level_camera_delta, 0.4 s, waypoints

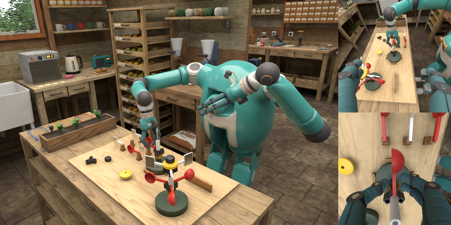R -104 593 1104, 9 100 -3, 68 -4 73, 24, tips 0 -21 146, 12 20 147, -12 20 147. L 157 331 899, -61 62 49, 69 11 71, 126, tips 0 75 145, 12 -74 147, -12 -74 147. Base. Camera 715, -1 36 93, 100 3 0

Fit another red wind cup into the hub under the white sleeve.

R500450520500500500501t500500500i500499500m500500500 L500500500500500500500 B500500500
